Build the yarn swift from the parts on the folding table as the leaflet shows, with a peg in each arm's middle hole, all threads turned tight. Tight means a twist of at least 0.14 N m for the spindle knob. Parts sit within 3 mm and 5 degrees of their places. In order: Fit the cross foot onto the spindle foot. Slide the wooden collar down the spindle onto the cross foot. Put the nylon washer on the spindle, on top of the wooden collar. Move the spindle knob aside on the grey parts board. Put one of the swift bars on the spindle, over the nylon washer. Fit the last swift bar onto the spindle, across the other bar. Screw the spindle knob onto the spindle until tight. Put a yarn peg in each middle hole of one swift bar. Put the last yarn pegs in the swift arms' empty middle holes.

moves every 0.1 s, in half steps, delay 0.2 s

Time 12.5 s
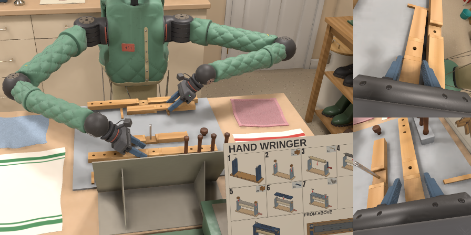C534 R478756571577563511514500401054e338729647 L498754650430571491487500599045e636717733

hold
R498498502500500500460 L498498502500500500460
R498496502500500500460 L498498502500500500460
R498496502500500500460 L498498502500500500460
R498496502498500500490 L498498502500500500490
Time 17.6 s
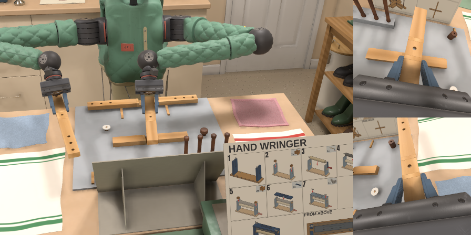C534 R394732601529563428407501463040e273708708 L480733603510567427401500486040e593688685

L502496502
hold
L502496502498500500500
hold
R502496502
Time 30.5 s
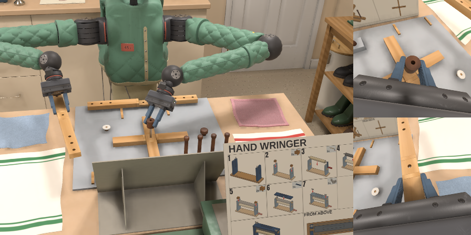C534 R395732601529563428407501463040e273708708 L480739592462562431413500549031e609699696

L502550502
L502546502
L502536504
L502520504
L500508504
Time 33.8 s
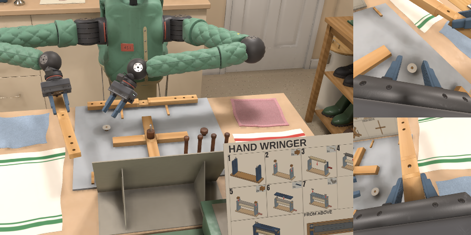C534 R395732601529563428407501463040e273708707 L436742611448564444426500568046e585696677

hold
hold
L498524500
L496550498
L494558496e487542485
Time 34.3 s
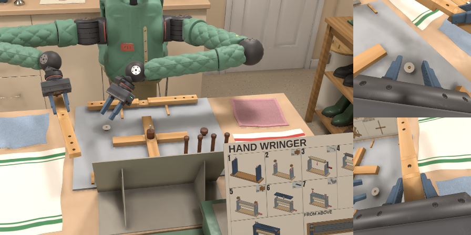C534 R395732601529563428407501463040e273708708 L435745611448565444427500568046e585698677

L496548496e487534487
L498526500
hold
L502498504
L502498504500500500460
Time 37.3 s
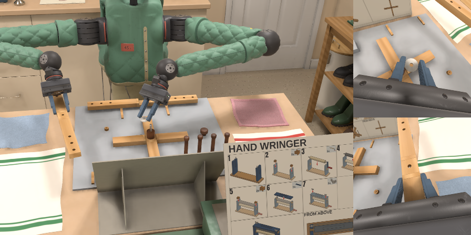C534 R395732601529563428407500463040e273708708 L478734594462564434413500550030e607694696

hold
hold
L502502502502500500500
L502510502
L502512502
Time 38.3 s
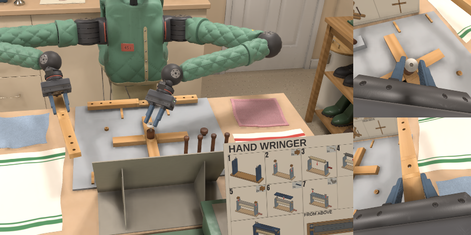C534 R395732601529563428407501463040e273708708 L481739593463565434413500549030e608696696

hold
L502498500
L502498502
L500500504
hold
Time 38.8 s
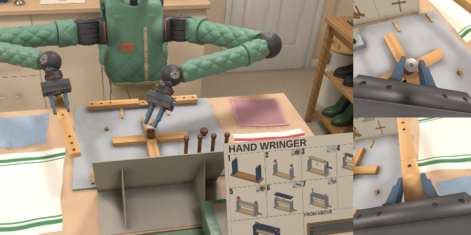C534 R395732601529563428407501463040e273708708 L481739593463565434413500549030e608697696

L502498502
L504498502
hold
hold
hold
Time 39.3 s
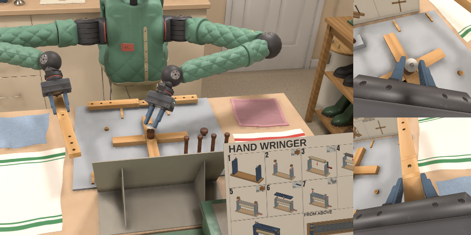C534 R395732601529563428407501463040e273708708 L481740593463565434413500549030e608697696

L500510502
L500522502
L502524502
L502516502
L502506504
Le492496494
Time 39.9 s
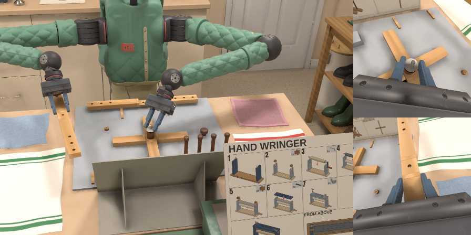C534 R395732601529563428407501463040e273708708 L481745593463565434413500549030e608700696

hold
hold
L502498502500500500516
hold
hold
hold
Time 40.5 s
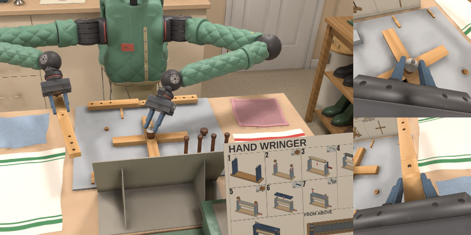C534 R395732601529563428407501463040e273708708 L481745593463565434413500549030e608699696

hold
L504490506
L507482510
L511472519
L517464523502500498500
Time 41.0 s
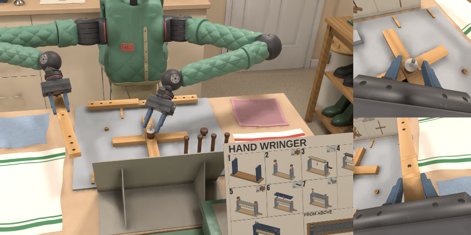C534 R395732601529563428407501463040e273708708 L481744593463565434413500549046e609698696

L535462520508498497500
L555464516518494493500
L561478512527492490500e505466514
L557488512529490488500e494466504
L557496514531490488500e494474502
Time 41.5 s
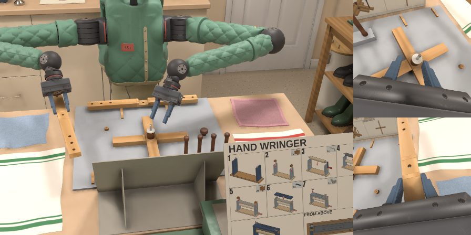C534 R395732601529563428407501463040e273708708 L491736598469574441411498545046e613691702

L565498516531490488500
L575498517533490488500
L581502519533490486500
L581502519533490486500
L577500519531490488500e496488500
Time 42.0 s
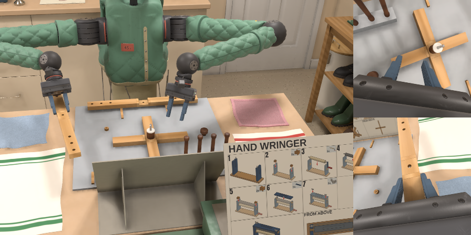C534 R395732601529563428407501463040e273708708 L509736601482591463407497536046e614686706

L569502516531488488500
L565502516531488486500
L561506516529490488500
L561508514527492490500
L553516513521494491500
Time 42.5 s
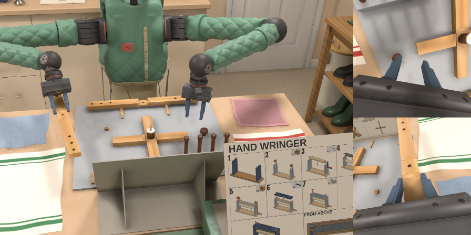C534 R395732601529563428407501463040e273708708 L527738605495599489404498526046e614683707

L539518511514496493500
L522512507
hold
hold
hold
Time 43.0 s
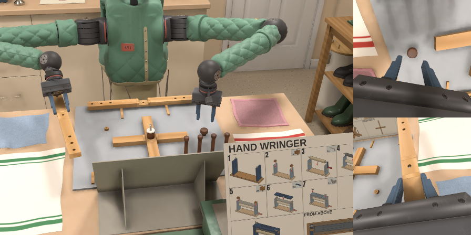C534 R395732601529563428407501463040e273708708 L535741607500600500403500523046e614684707

L502520502
L502542502e493516486
L502554502
L500550500500498500500
L500546502
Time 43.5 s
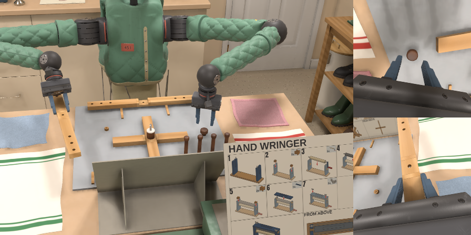C534 R395732601529563428407501463040e273708708 L535748607500600500403500523046e614686706

L500536502
L502520502
L502506504
hold
L502498502500500500460
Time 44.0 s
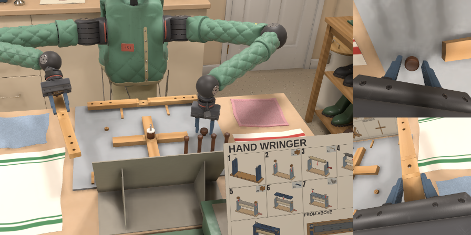C534 R395732601529563428407501463040e273708708 L535757607500600500403500522046e615690705

L502498502500500500460
L502498502500500500460
L502496502500500500490
L502496502500500500490
L502496502500500502490
hold
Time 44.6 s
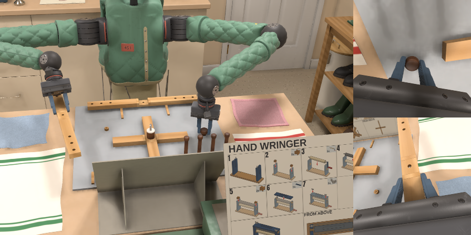C534 R395732601529563428407501463040e273708708 L535757607501600500403500522030e614690705

L502498502500500500500
hold
hold
hold
L502488504
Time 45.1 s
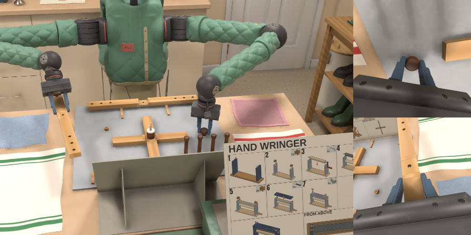C534 R395732601529563428407501463040e273708708 L535757607500600500403500522030e615690705

L502476504
L500458502
L500448504
L496448524e498480504
L493456546e507480516
L490482559
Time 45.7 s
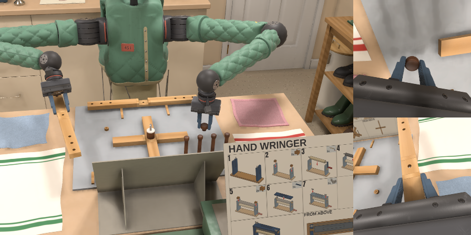C534 R395732601529563428407501463040e273708708 L535748607500600500403500522030e615686707

L490510563
L493522550
L496522532
L499512516
hold
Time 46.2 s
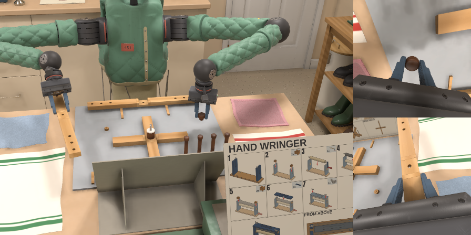C534 R395732601529563428407501463040e273708708 L532748621500600500403500523030e619686713

hold
L502518504
L502538504
L502540502
L502524502
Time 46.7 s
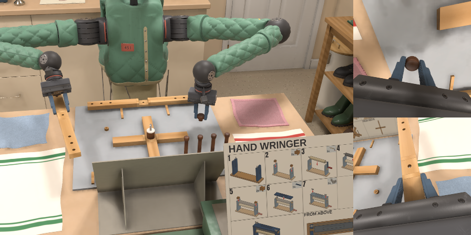C534 R395732601529563428407501463040e273708708 L532753622500600501403500522030e620689713

L500508502
L500500504
hold
hold
L502498502500500500516
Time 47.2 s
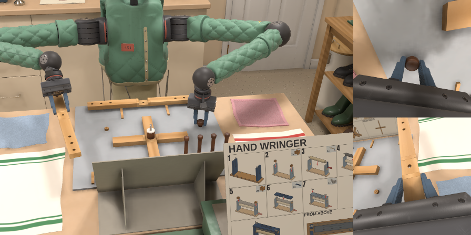C534 R395732601529563428407501463040e273708708 L532757622500600500403500522030e620690712

hold
L502498502
hold
L502496502
L502488502e494494494
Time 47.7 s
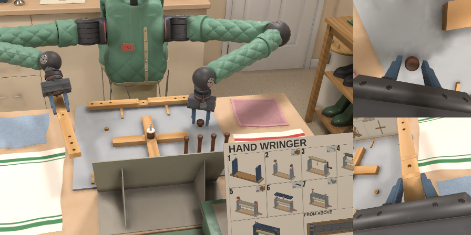C534 R395732601529563428407501463040e273708708 L532757622500600500403500522046e620690712

L502476502e494490496
L502460502e492484495
L496450506498502502508
L472454526496508504500
L447466547494512508500
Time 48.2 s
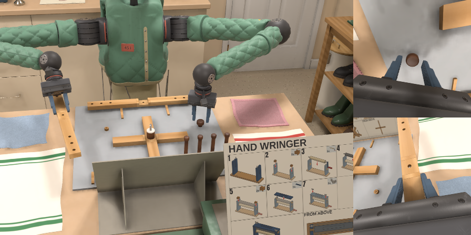C534 R395732601529563428407501463040e273708708 L532750622500600500403500523047e620686714

L439478550489518511500
L447490541489522513500
L460494532487526515500
L466496526485528517500
L468494526483530519500e517524517
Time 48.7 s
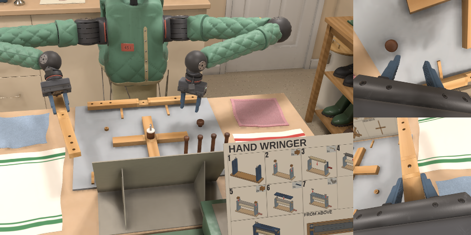C534 R395732601529563428407501463040e273708708 L518745632490599492408494540054e622688717

L466496526483530519500e517524517
L464494526483530519500e515526515
L462494528485530519500
L460494532485532519500
L460494532483532519500
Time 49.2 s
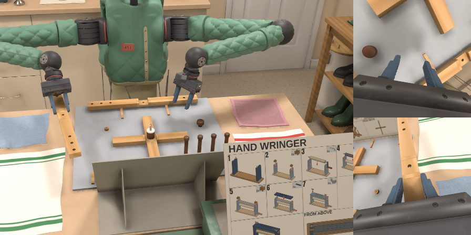C534 R395732601529563428407501463040e273709708 L509744639470594482424488564054e627693723

L458494533483530519500
L458494535483530519500
L456494537483530519500
L453494539483532519500
L453494539483530519500e506526502
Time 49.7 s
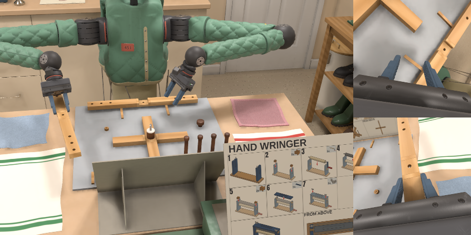C534 R395732601529563428407501463040e273709708 L497743647450584480448489585054e631701726

L453494541485530519500
L451494543485530517500
L451494543485530517500
L458494537487526515500
L470496528489518511500
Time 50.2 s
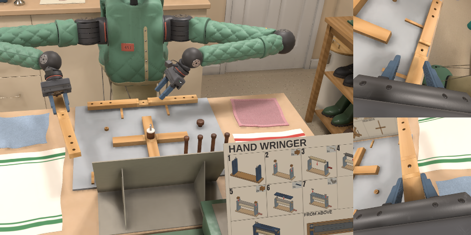C534 R395732601529563428407501463040e273708708 L484742658432572485474496597054e632708726

L487496517494510508500
L497498508
hold
hold
L498516502
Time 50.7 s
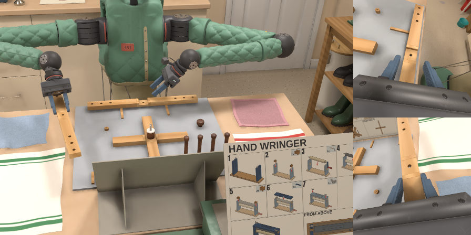C534 R395732601529563428407501463040e273708708 L480742661427567488483500599054e632711726

L496534502
L494544500e495514488
L494544500
L496538502
L498530502
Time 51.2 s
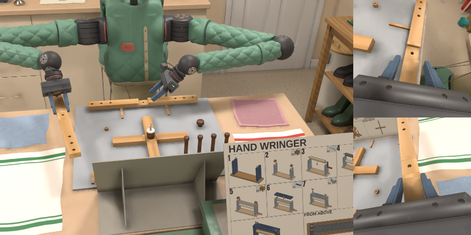C534 R395732601529563428407501463040e273708708 L478751661427567488483500599054e631713724

L500516502
L500504502
hold
L500498502500500500460
L502498502500500500460
L502498502500500500460
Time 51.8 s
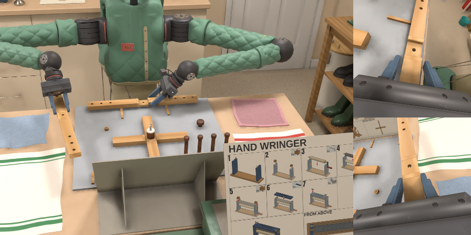C534 R395732601529563428407501463040e273708708 L478755661427567488483500599054e631716724

L502496502500498500460
L502496502500498500490
L502498502500500500490
L502498502500500500490
hold
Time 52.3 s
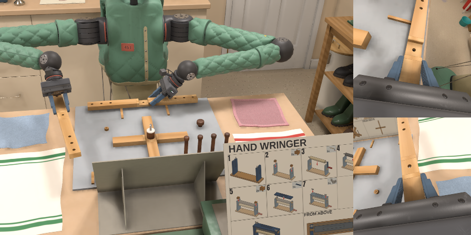C534 R395732601529563428407501463040e273708708 L478755661427567487483500598040e631716724

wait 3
L500488504
L500476504
L502458502
L502444496
L508434470
L512436443e485482477
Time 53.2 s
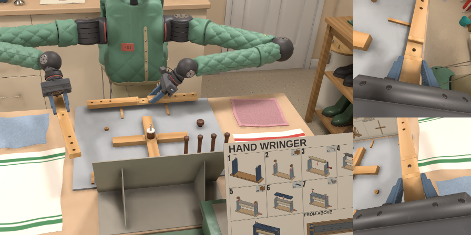C534 R395732601529563428407501463040e273708708 L478750661428568487483500598040e630713723

L515438423e482482471
L515440415e478490465
L518448413e476496462
L518456409e473498458
L518472403e469504454
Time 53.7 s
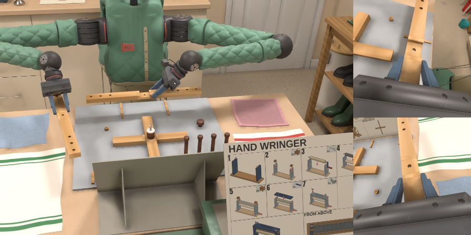C534 R395732601529563428407501463040e273708708 L481734643428568488483499599040e626708716

L518486399e467508452
L520500399
L520506401
L520512401
L518512405e459520449
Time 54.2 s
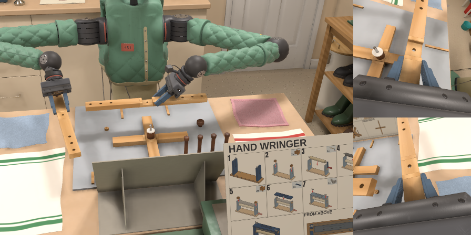C534 R395732601529563428407501463040e273708708 L485730617428568488483499599040e618709706

L515512423e465516458
L512508445e470510466
L508502472e481510479
hold
hold
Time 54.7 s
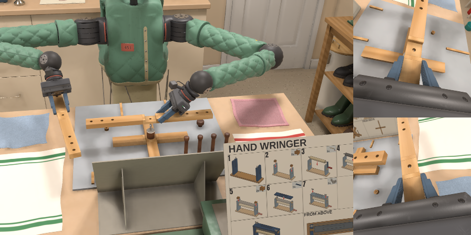C534 R395733601529563428407501463040e273709708 L489734596428568488483500599040e612712698

hold
L502504502500500502500
L500510500500502504500
L502512502
L502510502
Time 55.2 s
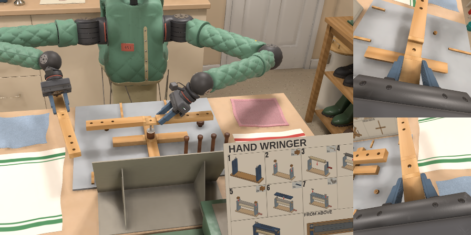C534 R395732601529563428407501463040e273708708 L489735596427568487483500598040e612713697

L504506502
L502502502
hold
L500498504
L502498504
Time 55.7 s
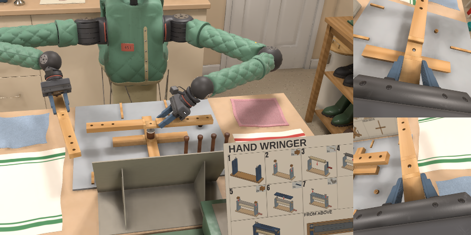C534 R395732601529563428407501463040e273708708 L489738595427567488483500599040e612715698

L504498502
L502498502
L500498504
hold
L502496502
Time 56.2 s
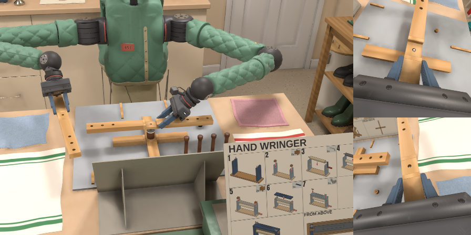C534 R395732601529563428407501463040e273708708 L489739595427567488483500599040e612715698

hold
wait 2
L502508502
L502520502
L502522504
L502514504
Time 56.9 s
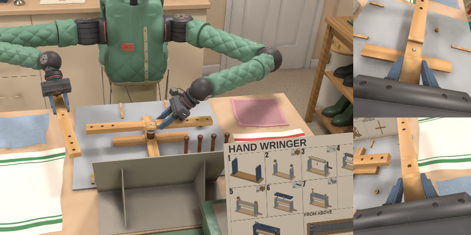C534 R395732601529563428407501463040e273708708 L489741595427567488483500599040e612716698

hold
L502498502
hold
hold
L502498502500500500514
hold
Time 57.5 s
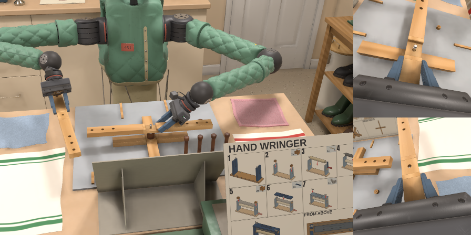C534 R395732601529563428407501463040e273708708 L489744596427567488483500599040e612717698

hold
hold
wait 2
R520494503 L502492504
R554494503498502500500 L504484504
R588496504498504500500 L510470503
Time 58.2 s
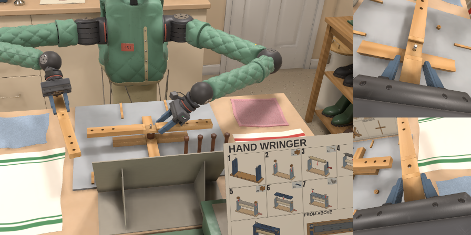C534 R395732601529563428407501463040e273708707 L489744595427567488483500599054e612717698

R606496503500508502500e571476396 L514456503
R612494503500508502500e579474393 L518440505498492500492e502470506
R614492503498508500500e587474395 L519422509498478500500
R610494505498506498500e592482402 L527416516498468500500
R610494507498506500500e598480404 L537420522500464502500
